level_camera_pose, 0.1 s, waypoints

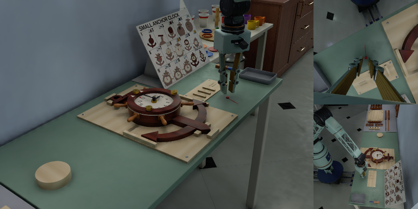R 286 618 1332, 0 100 0, -95 0 -32, 25. Base. Camera 657, -1 46 89, 100 1 0
R572654583500600500405500468025 B500500500

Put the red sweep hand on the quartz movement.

R572660583500600500405499469024
